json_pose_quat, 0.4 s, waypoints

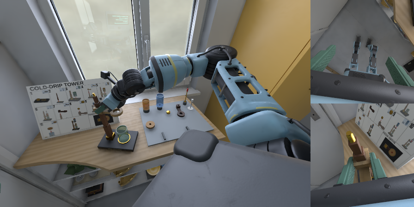R 580 -170 231, 63 47 -62, 60 -80 0, 32. L 349 105 352, 0 0 -100, 0 -100 0, 110. Base. Head -48 36. Camera 165 -65 515, 54 -60 -59, -74 -67 0
{"right": {"position": [0.580, -0.170, 0.231], "rotation": [0.138, -0.854, -0.281, -0.415], "gripper": 0.032}, "left": {"position": [0.349, 0.105, 0.352], "rotation": [0.000, 1.000, -0.001, 0.001], "gripper": 0.110}, "base": [0.000, 0.000, 0.000], "head": [-0.840, 0.629]}

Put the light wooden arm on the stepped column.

{"right": {"position": [0.580, -0.170, 0.171], "rotation": [0.137, -0.855, -0.281, -0.414], "gripper": 0.001}, "left": {"position": [0.350, 0.105, 0.351]}}
